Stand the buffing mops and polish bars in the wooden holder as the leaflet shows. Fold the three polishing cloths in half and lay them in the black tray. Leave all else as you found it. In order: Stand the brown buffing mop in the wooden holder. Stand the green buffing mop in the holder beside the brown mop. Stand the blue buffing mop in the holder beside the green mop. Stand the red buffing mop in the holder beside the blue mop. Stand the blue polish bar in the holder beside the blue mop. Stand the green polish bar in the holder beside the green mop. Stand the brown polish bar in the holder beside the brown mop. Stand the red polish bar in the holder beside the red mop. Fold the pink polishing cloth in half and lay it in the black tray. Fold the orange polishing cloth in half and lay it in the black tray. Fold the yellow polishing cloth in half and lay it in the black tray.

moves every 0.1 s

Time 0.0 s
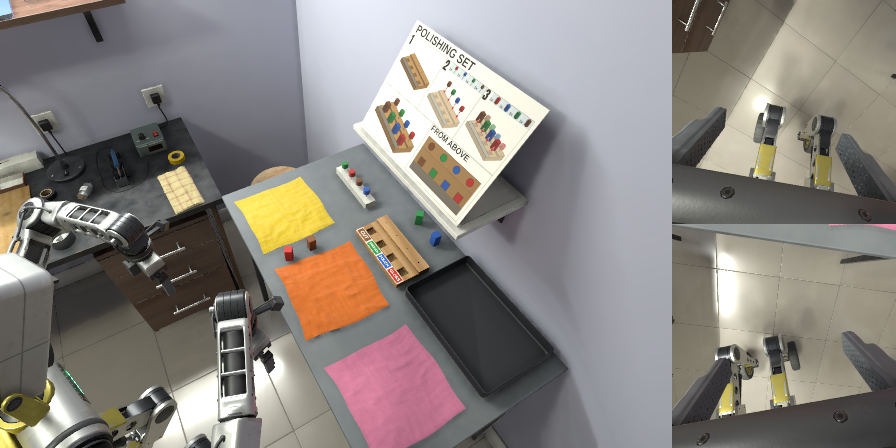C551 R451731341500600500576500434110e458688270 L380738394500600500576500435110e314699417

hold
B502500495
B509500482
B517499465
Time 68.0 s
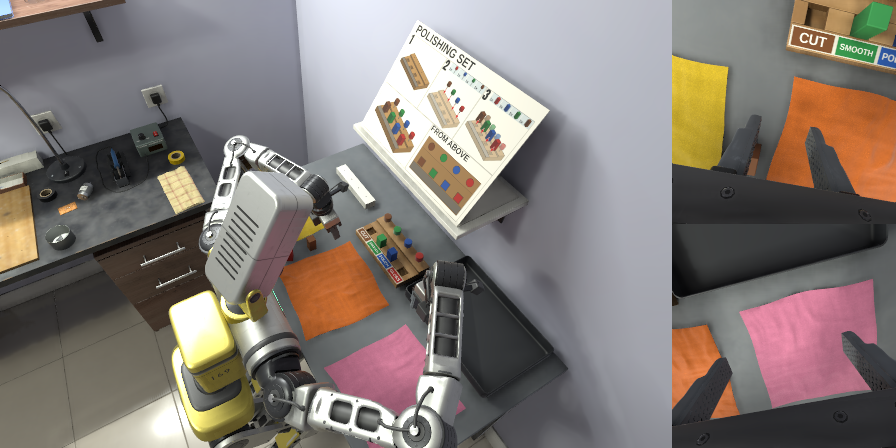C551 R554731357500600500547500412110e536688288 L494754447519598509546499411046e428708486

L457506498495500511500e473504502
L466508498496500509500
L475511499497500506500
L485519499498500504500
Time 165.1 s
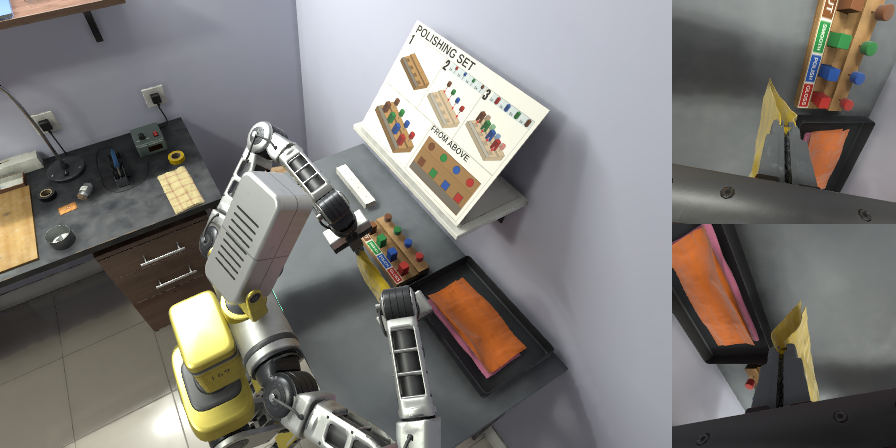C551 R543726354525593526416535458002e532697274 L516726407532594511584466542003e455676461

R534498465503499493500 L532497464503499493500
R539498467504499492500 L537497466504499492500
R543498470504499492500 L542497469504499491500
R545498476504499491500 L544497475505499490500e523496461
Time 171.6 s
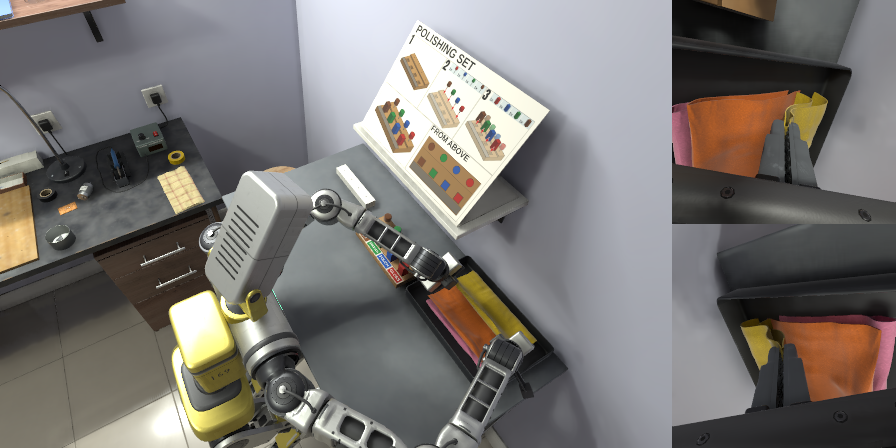C551 R612760353545580539429559462002e539715278 L584760405554581523571441538003e493704428

R488510494496500507500 L488509494497500507500
R489509494496500507500 L489509494497500506500
R490509494496500506500 L490509494496500506500
R490508495497500506500 L490508495497500506500e500500500
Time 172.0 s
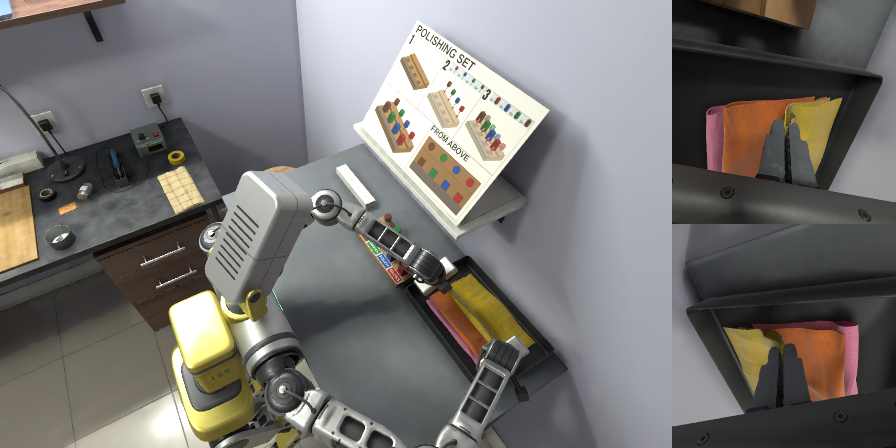C551 R607764350537587534423549459002e539715278 L579764402546587519577451541003e493706429

R490507495497500506500 L490508495497500506500
R491507494497500505500 L490507494497500506500
R491506495497500505500 L492506496497499505500
R495503497 L495503498
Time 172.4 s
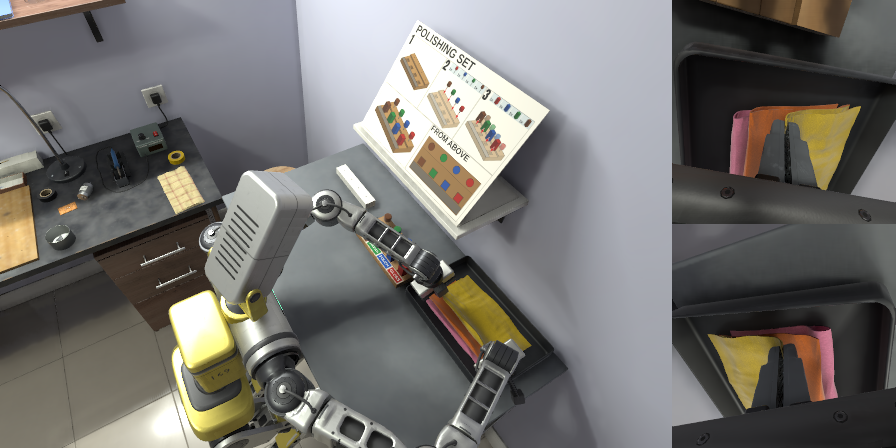C551 R603768348529591529419540457002e539715278 L574768399537592515581460544003e493706429

L498501499499500501500
R500500500
hold
R500500500500500500510 L500500500500500500510
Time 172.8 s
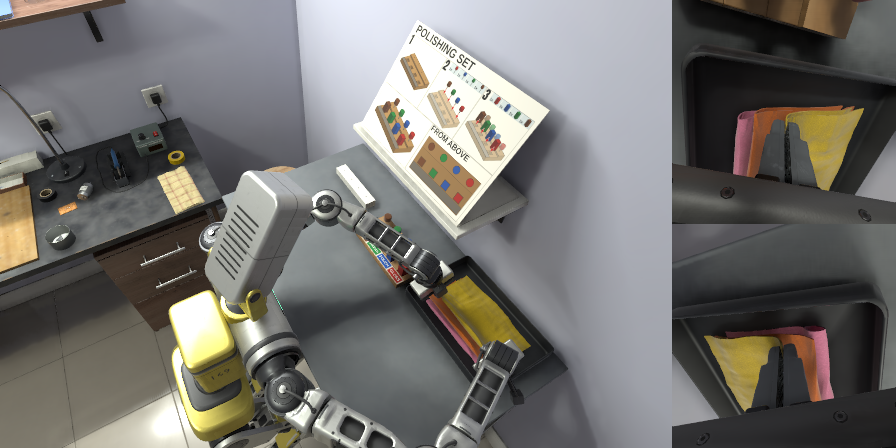C551 R602768348528591529419539456002e539715278 L574768399536592514581461544003e493706429

R500499500 L500499500
R500498500500500500513 L500497500500500500524
R500497500
R500498500
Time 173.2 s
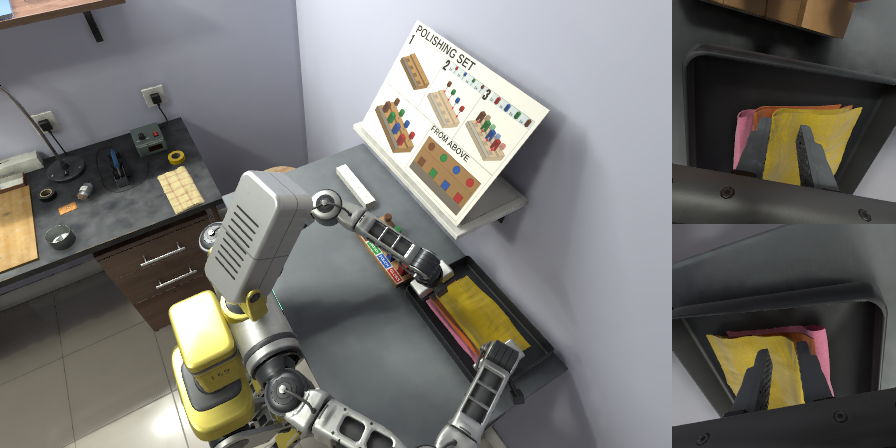C551 R602767348528591529419539456025e539715277 L574767399536592514581461544027e493706429

R501495500 L501495501501500499500
R501490500501500499500 L501490501
R501484501e498492499 L501484500501500499500
R501481501501500498500 L501481500501500499500
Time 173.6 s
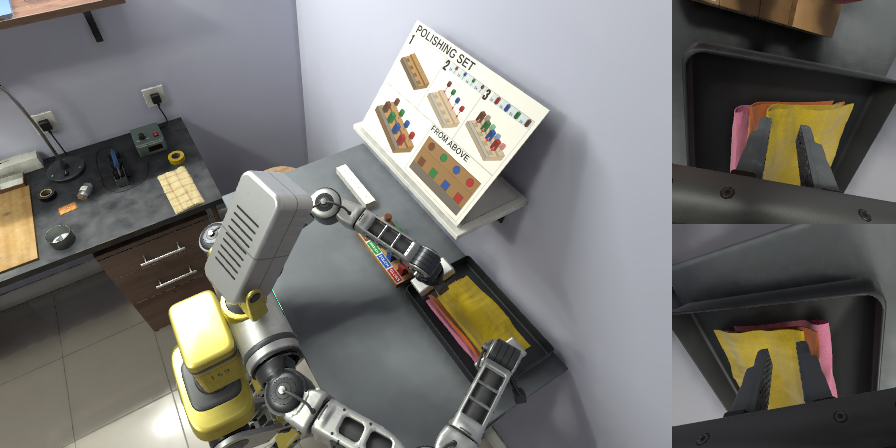C551 R603763348529591530419540457025e539713277 L574763400538591515580460544027e493704429

R501481501 L501481500501500498500
R501485500 L501485501
R501491500500500499500 L501491501
hold
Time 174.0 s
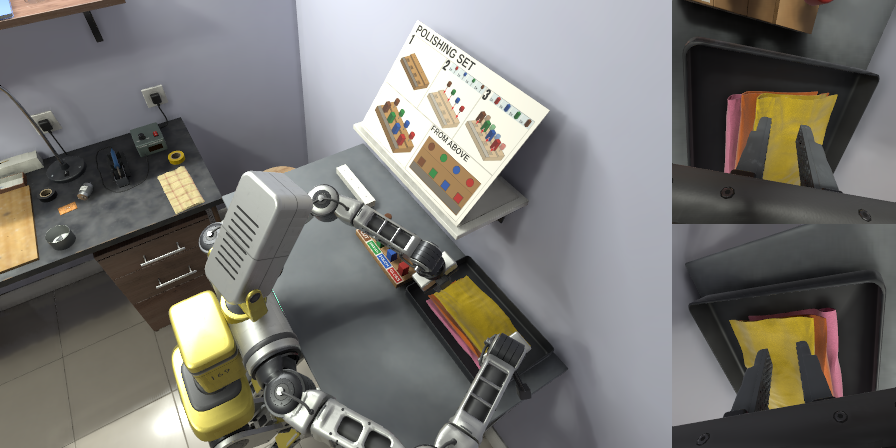C551 R603757348531590530420542457025e538711277 L575757400539591516580458543027e492701429

hold
hold
R494498496499500501506 L490497496499500501508
R488495491498501502514 L479493492498500503519
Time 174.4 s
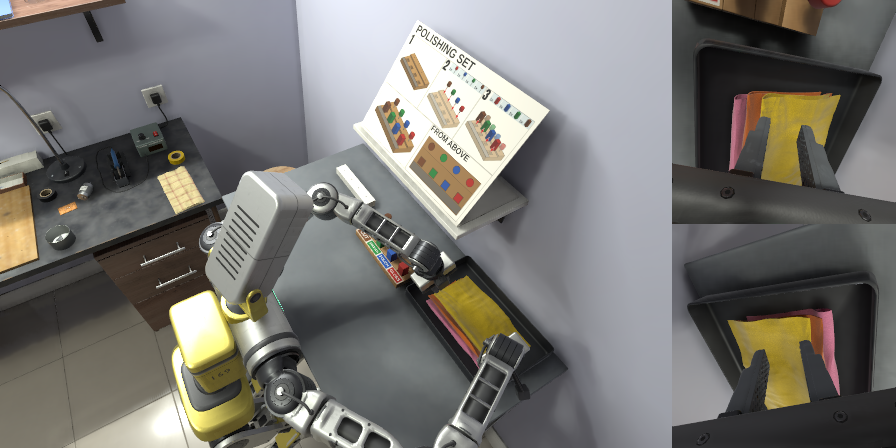C551 R601756347531591529420541457040e538711276 L572756399538591515580459544043e491700429

R483492488497501502500 L472490491498500504500
R482492486496501502510 L469490491498500504512
R480492484496500502500 L467490492497500504500
R479491483496500503510 L465490494497500505510
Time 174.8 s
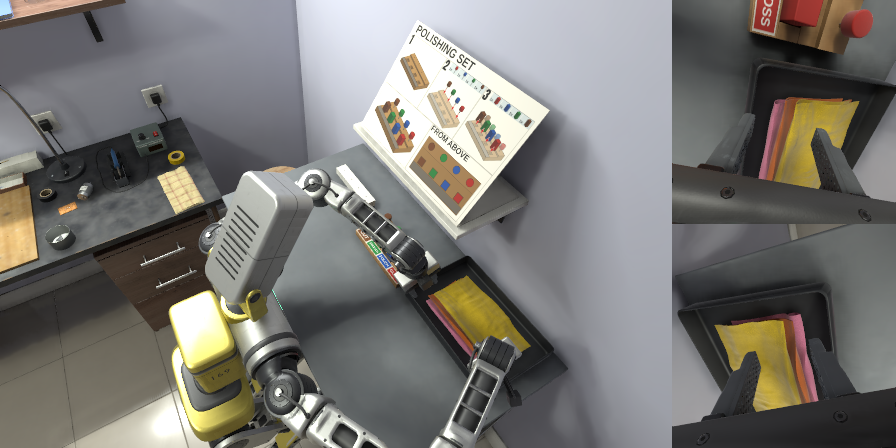C551 R593752340528593524418536455060e534711271 L558751395533594511582466545068e487694436

R478492481496501503500 L465492496497500505500
R477493480496501504510 L464493498497500506511
R476494479496500504500 L462494501497500506500e485488517
R477494478496500504510 L461494504497500505509
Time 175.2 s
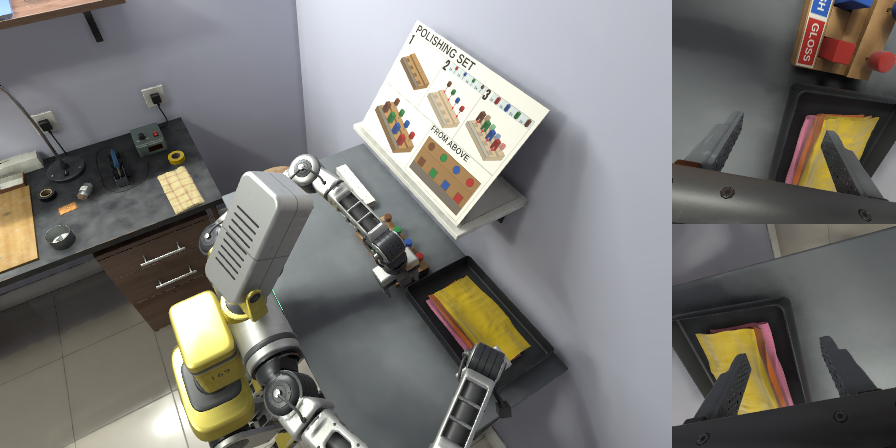C551 R583749331523595518416529454080e529712265 L542748395525596507585474546088e481689443

R477494477496500505500 L460495508498500505500
R477494477496500505510 L459495512498500505509
R478495477496500505500 L459496515497500505500
R479495476497500505508 L460496517497500505506
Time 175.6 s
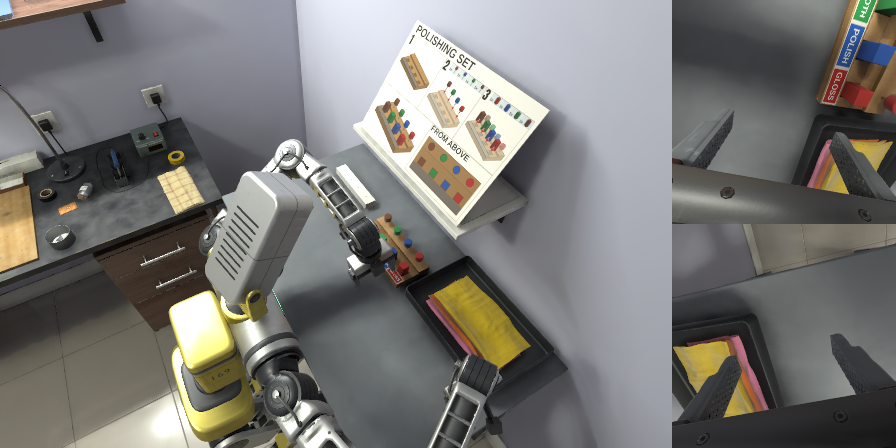C551 R573747321517598513414521453098e524715259 L524746400519598503586482547103e472686454

R480496476498500505500 L462497519498500505500
R481497477498500505507 L464498521498500505505
R483497479498500505500 L467498522498500504500
R484498481498500505505 L470499522499500504503
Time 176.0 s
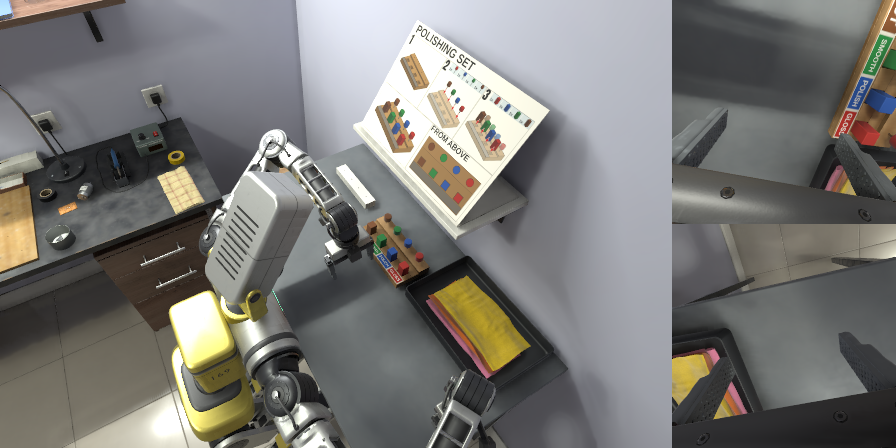C551 R565745311510599511413513452110e518718254 L509745409513599500587488548110e460687466

R486498482498500505500 L473499521499500503500e473502518
R489499484498500504500 L478499518499500502500
R494499491 L487500511
R498500497 L496501504500500501500
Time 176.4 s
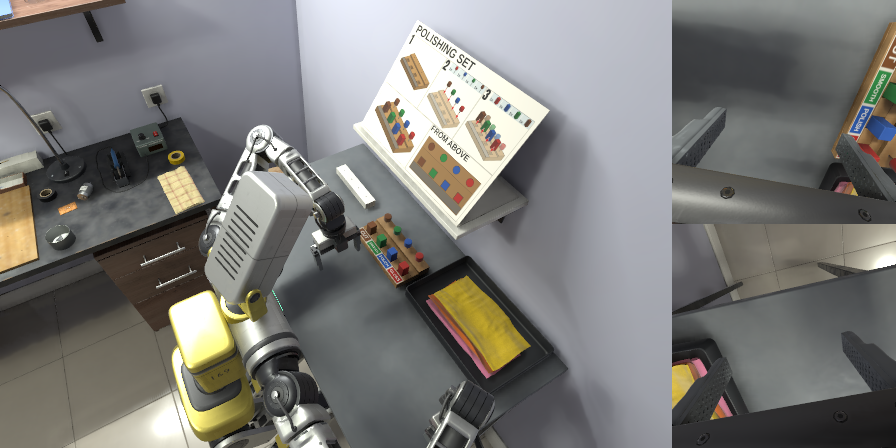C551 R561745306505599509413509452109e515720252 L501745416511599499587491548110e450688473

hold
L500500500
hold
hold
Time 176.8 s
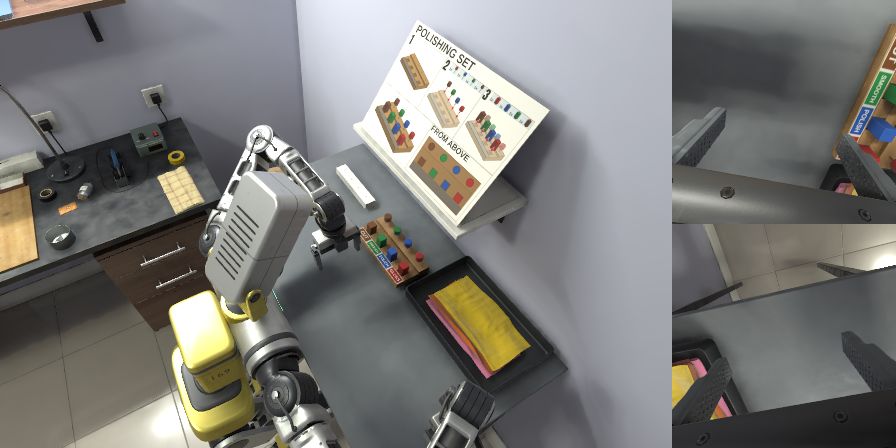C551 R561745306505599509413509452109e515720252 L501745416510599499587491548110e450688473

hold
hold
hold
hold
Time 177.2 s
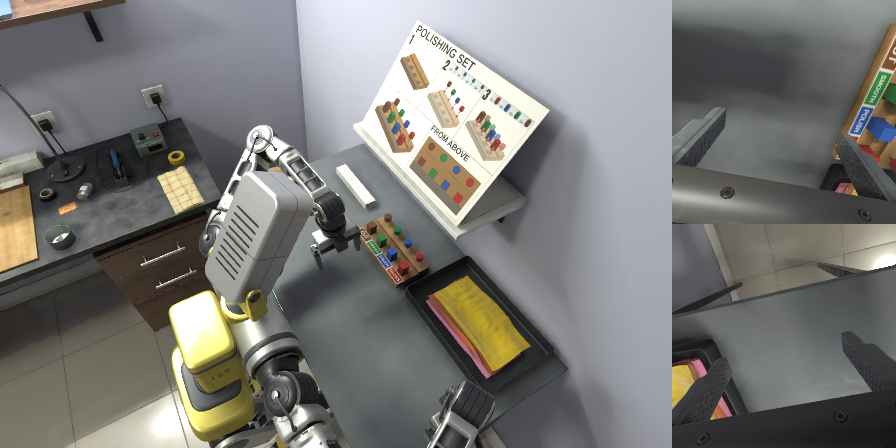C551 R561745306505599509413509452109e515720252 L501745416510599499587491548110e450688473

done
